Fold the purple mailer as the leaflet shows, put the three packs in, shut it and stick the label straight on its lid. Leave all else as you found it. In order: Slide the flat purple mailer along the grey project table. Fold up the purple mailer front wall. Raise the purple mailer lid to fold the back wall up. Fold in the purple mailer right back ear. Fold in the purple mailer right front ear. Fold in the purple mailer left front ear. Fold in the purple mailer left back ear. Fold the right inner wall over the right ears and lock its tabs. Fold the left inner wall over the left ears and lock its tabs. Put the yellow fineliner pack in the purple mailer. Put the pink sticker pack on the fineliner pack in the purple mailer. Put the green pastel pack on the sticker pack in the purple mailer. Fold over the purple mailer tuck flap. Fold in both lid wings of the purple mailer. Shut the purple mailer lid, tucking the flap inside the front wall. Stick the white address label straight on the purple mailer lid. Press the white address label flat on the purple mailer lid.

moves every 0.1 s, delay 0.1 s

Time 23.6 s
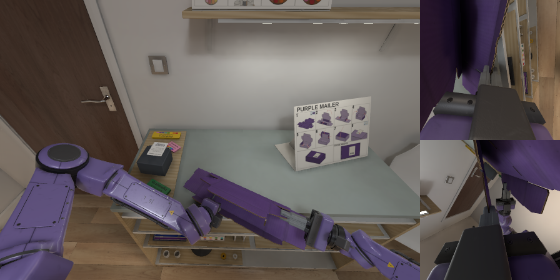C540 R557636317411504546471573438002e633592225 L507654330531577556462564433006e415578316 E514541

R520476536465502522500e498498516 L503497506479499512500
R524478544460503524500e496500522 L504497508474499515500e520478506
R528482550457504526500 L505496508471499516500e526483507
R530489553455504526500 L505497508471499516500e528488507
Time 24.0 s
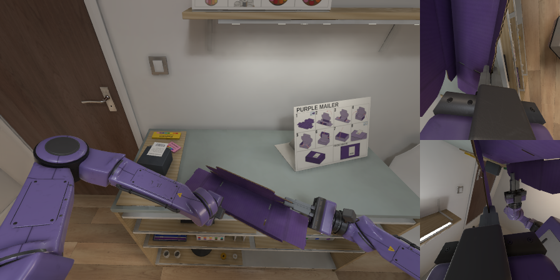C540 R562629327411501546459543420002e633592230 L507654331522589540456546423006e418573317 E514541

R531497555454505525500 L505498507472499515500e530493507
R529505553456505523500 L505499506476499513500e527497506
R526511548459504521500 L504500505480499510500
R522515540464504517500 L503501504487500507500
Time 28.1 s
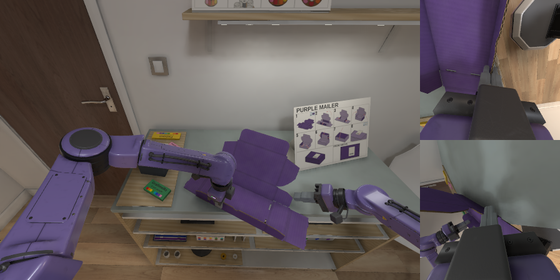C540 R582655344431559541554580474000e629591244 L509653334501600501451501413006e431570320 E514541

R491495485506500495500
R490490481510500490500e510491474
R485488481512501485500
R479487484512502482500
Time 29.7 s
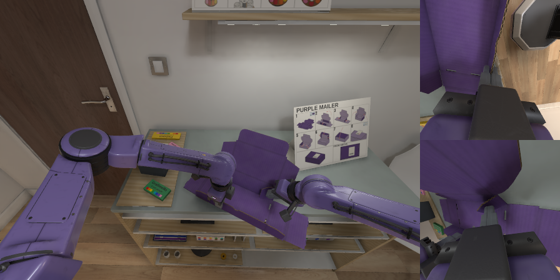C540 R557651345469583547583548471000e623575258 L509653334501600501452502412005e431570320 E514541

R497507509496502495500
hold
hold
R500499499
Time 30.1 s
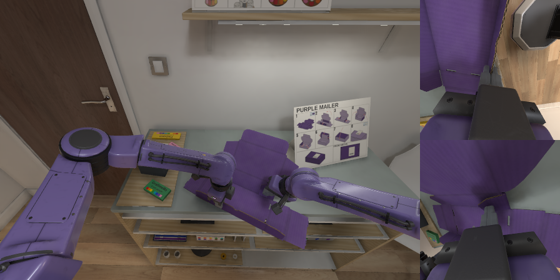C540 R556654348475587543585541467000e618574265 L510653334501600501452502413005e431570320 E514541

R503485491
R506469481e514487479 L500503500
R509458472499499500500e521484467 L504503500499498501500
R513457465498497501500 L509503500499495501500
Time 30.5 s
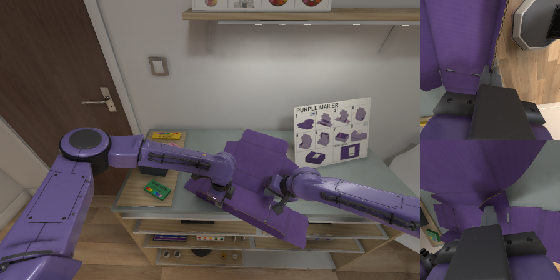C540 R556650346476587543585541466000e620572262 L510653334501600501452502413005e431570320 E514541

R522468458493491504500 L516503500500491501500
R532482451488484508500 L521503500500488500500
R541494446484478512500 L525504501500486500500
R544501445483475514500 L528504502499485500500
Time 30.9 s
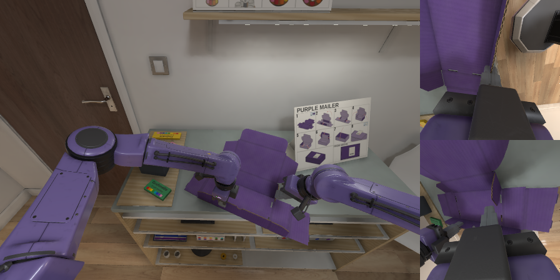C540 R563639334471588537586541470000e628569249 L514652335500600501458501409003e436569321 E514541

R537513454485478513500 L528504502500485500500
R527527468489483510500 L528504502500486500500e526503500
R516542484493490506500e501517501 L524504502500488500500e524506500
R509550497e498518512 L521504502499489500500
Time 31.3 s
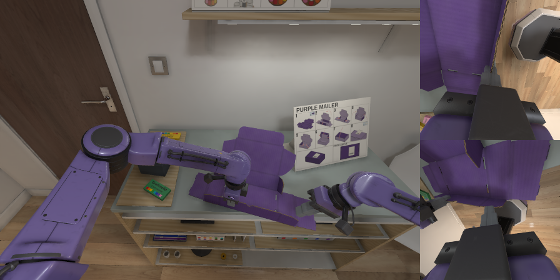C540 R574642320453587513586548483000e632573238 L521652335500600501473501404003e443568321 E514541

R510540507 L514504502
R514524514
R516510520
R514503523500500499500
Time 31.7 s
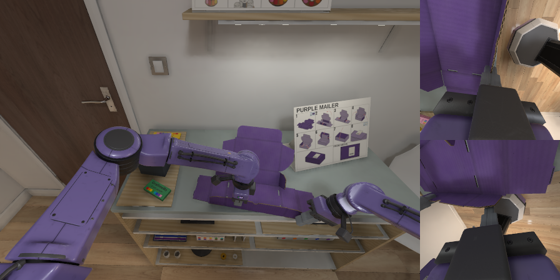C540 R577654319451587508585550485000e631578241 L527652336500600501481501402003e449570321 E514541

R510501527500500498500
R505500529
R498500531500500498500 L500504500500500500500
R492500532500500497500
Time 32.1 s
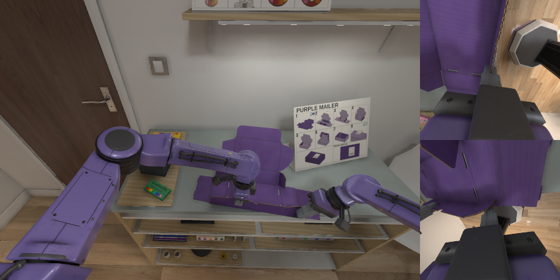C540 R582656327452587508586549485000e629578247 L527652336500600501483501401002e449570321 E514541

R483500530
R477500526500500497500e485501528
R475500520e487501522
R475500514500500498500e488499518
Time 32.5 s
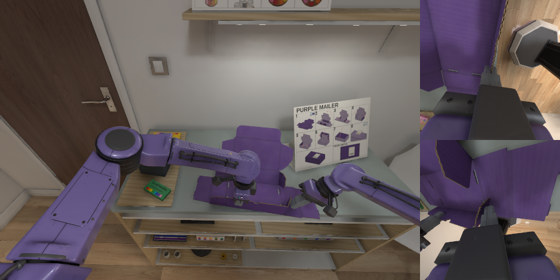C540 R578656336454588508587547485000e624578256 L527652336500600501483501401002e449570321 E514541

R476500508500501498500e491498514
R476500504500500498500e493498510
R475500499500500498500
R477500495500500498500
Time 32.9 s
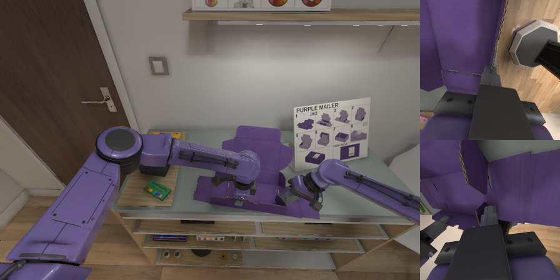C540 R570656340456590507588545485000e621578262 L527653336500600501483501401002e449570321 E514541

R479500491
R483501490
R489501492499500499500
hold
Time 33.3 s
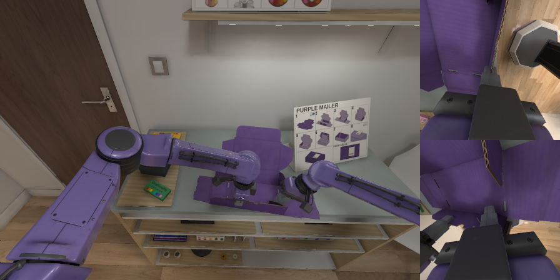C540 R563656338458590507589543485000e620576263 L527653336500600501483501401002e449570321 E514541

hold
R500498500500500500500
R505484504
R512467509
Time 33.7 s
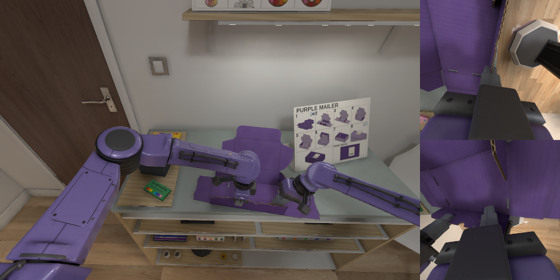C540 R562656336459591507589542485000e620576263 L527653336500600501483501401002e449570321 E514541

R516456512501497500500
R517455513501493498500e499488500
R514466513503482495500e494493507
R512479514505471493510
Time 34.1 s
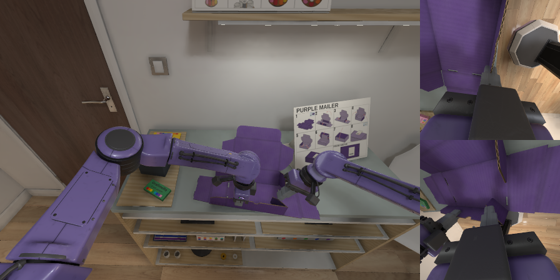C540 R565646339458591507590542486000e620571262 L527653336500600501483501401002e449570321 E514541

R509490513506462490508
R509495513507457489500
R508497513508455488506
R509498514508454488511e481502520
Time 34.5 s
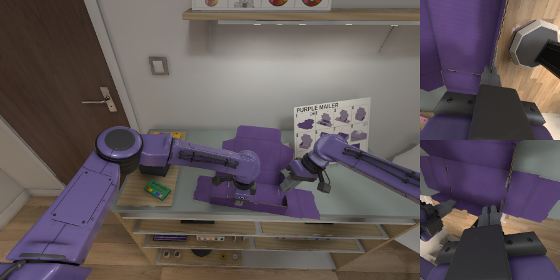C540 R569639343466594499592533522006e616570267 L527652336500600501483501401002e449569321 E514541

R509499514508454488500e482505519
R509498515508454488506
R509498515508454488500
R508497516509454488505
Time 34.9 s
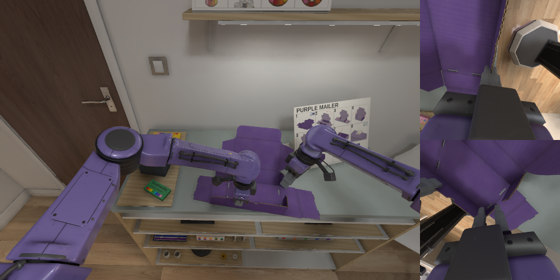C540 R571638347479597494576520562023e611571273 L527652336500600501483501401002e450570321 E514541

R509498516509454488500
R508498516508456489506e492503506
R506499512506468492500e495505505
R504500507503481495500
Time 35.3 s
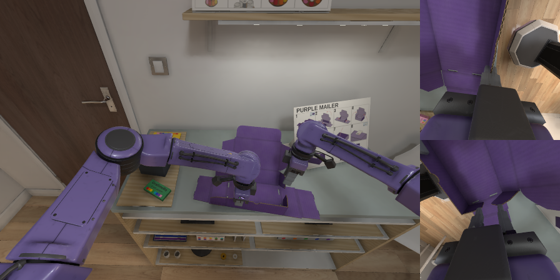C540 R574637352495600497533504594034e607571276 L527653336500600501483501401002e450570321 E514541

R502500503
hold
hold
hold
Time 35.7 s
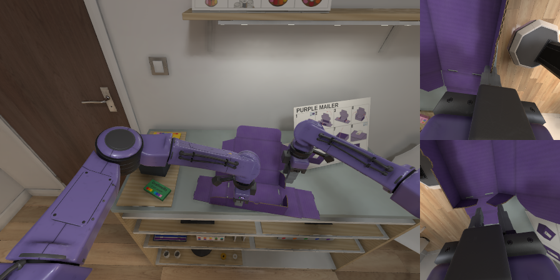C540 R575637354500600500517500599034e606572277 L527652336500600501483501401002e449570321 E514541

R499509504
R498517507
R498523507
R499521505
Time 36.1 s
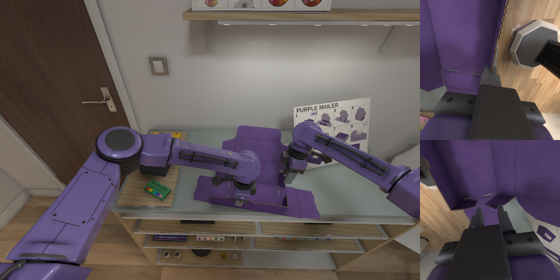C540 R575640355500600500517500599034e605573277 L527652336500600501483501401002e449570321 E514541

R499516498
R498509492
R498506488
R498507486
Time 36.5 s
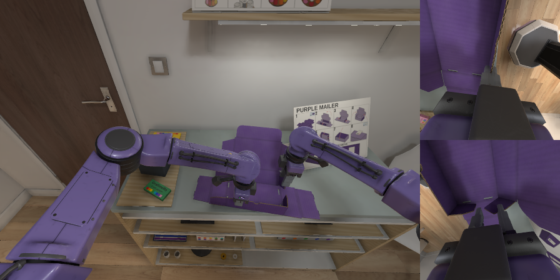C540 R574644354500600500517500599034e604575278 L527653336500600501483501401002e449570321 E514541

R498507485
R498508485e511502491
R498508485e511505491
R498509486e510504491
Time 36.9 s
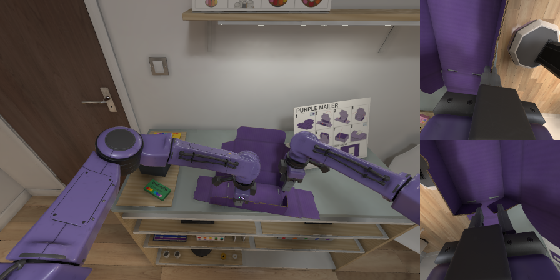C540 R574645351500600500517500599034e608575276 L527653336500600502483502401002e450570321 E514541

R498510487
R498510488
R499510491
R500508495499500500495
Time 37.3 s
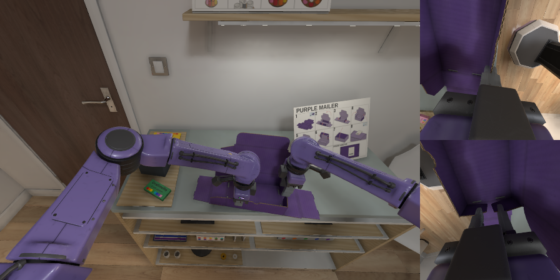C540 R573647346500600501517499599034e611576273 L527653336500600502483502401002e450570321 E514541

R500507499
R500508499499500500489
hold
hold
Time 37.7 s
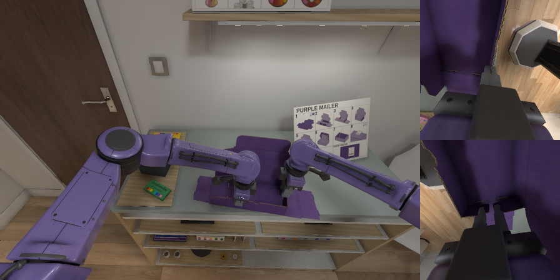C540 R573648345500600500517500599022e611576273 L527653336500600501483501401002e450570321 E514541

hold
Le495509501
Le491521502
Le488534503
Re500503501 Le488543502
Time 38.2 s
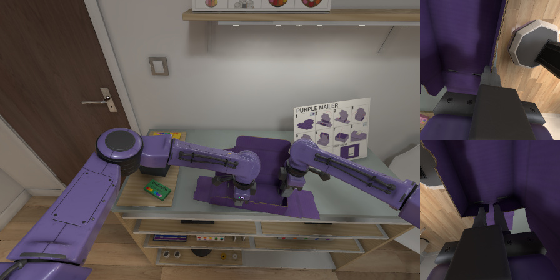C540 R573648345500600500517500599021e611576273 L527652336500600501483501401002e449571321 E514541

R501505501 Le490547500
Le491549497
Le495543496
hold
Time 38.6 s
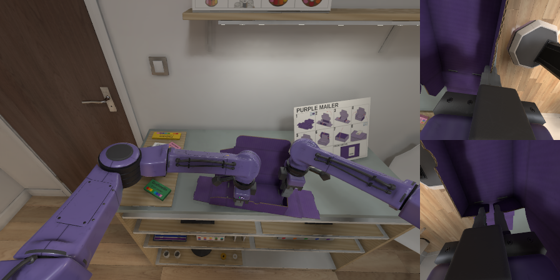C540 R573648345500600500517500599021e611576273 L527652336500600501483501401002e446584321 E514541

hold
hold
hold
hold
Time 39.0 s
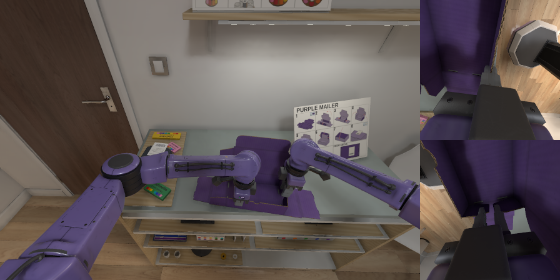C540 R573648345500600500517500599021e611576273 L527652336500600501484501401002e445591321 E514541

hold
L499504501500501500519
hold
hold
L500502502
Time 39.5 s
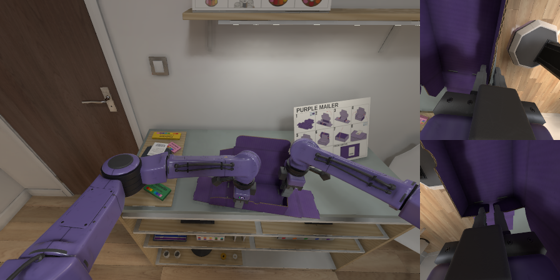C540 R573648345500600500517500599021e611576273 L527653335500600501483501401021e445591321 E514541

L500498502
L501485501e500494501
L500471501500499500500e498486502
L497465499498494499500e495481503
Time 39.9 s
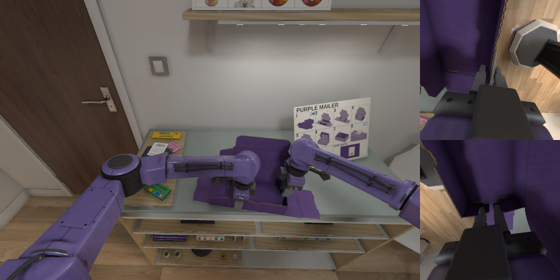C540 R573648345500600500517500599021e611576273 L527652336500600501483501402021e445591321 E514541

L493468498496487497500e486484502
L488480495492476495500e478490501
L484491494489467493495e469497499
L481500492487461492500e463502497
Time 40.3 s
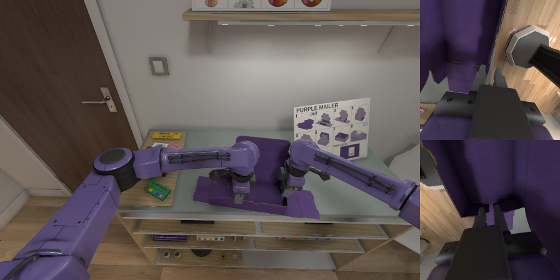C540 R573648345500600500517500599021e611576273 L525642335503600498494498400021e441586321 E514541

L479503492486458491495e457506494
L479504492486457491500
L479504493485457490497
L479504494486457490500
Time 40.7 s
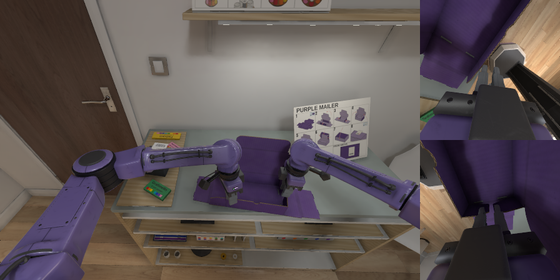C540 R573648345500600500517500599021e611576273 L520642332514598489531485406013e429587320 E514541

L479504494485457490500e453507483
L479504494486457491500e453507480
L480504494485457491496e453508477
L480504495486457491500
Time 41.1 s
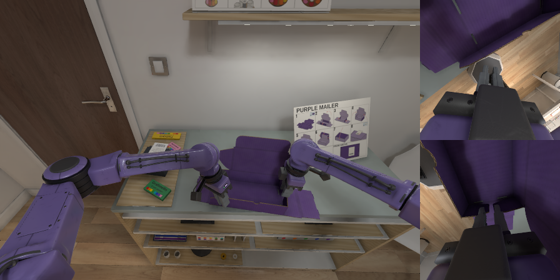C540 R573648345500600500517500599021e611576273 L512643330533593485570465438010e414589315 E514541

L480503496486459491495
L485503497490470493500
hold
hold
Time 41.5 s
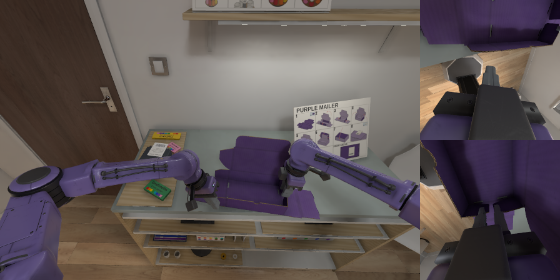C540 R573648345501600500517500599021e611576273 L506644328547587490585452479000e401589308 E514541

R500505500500500501500
hold
hold
hold
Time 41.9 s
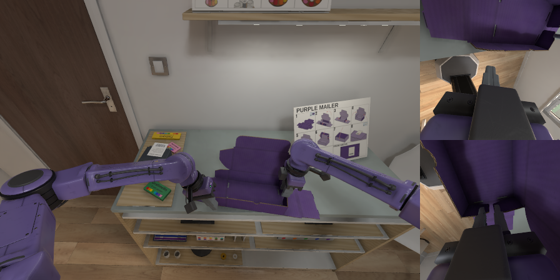C540 R573648345500600500517500599021e611576273 L505645328549586491585450485000e399589306 E514541

hold
hold
L501500502
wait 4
L501512504
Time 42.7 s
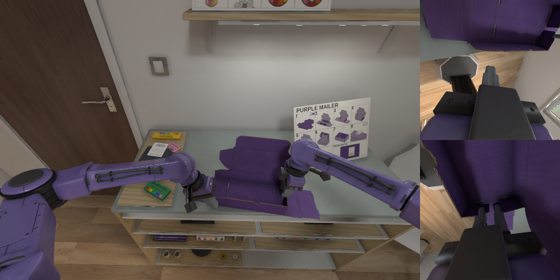C540 R573648345500600500517500599021e611576272 L505644328549587491585450485000e399589306 E514541

L501523506
L501533507e506514501
L501534509e505516500
L498525514
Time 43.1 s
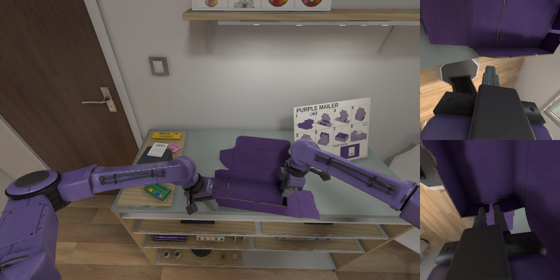C540 R573648345500600500517500599021e611576272 L506651330549587491585450485000e400591307 E514541

L494514520
L493505524
L495502527500499501500
L500500528500499502500
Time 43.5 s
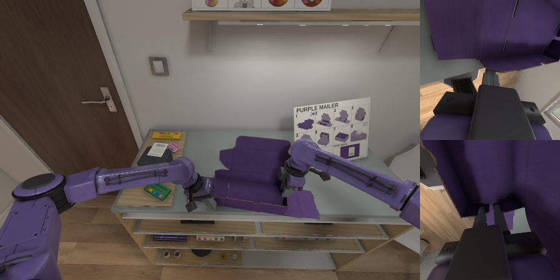C540 R573648345500600500517500599021e611576272 L504656335549586491585450485000e401594307 E514541

L505500529
L513500529501500502500e521503512
L520500527501500502500
L527500522501500503500
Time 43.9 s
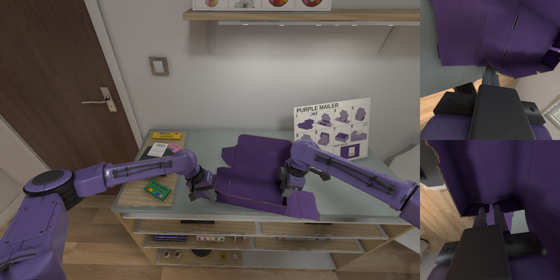C540 R573648345500600500517500599021e612576272 L506656344548588492586452485000e406594310 E514541

R501505500 L532499516
L531500510501500503500
L529500505
L526500499501500502500e523502508
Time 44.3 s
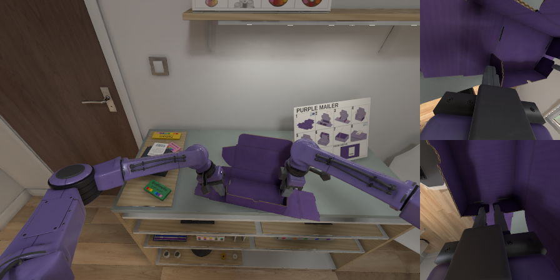C540 R573648345500600500517500599021e611576272 L514656349545589492587454485000e415594315 E514541

L525500495500500502500
L524500490
L521501487500500502500
L517501484
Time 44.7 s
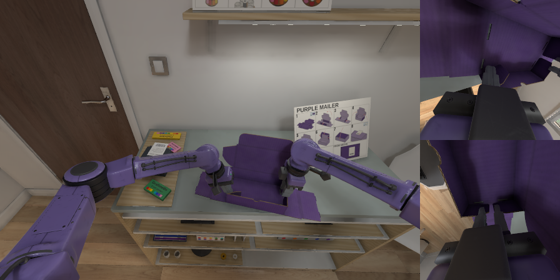C540 R573648345500600500517500599021e611576272 L522655347543590492589456484000e422594317 E514541

L513500484
L508501489
L504501494
hold
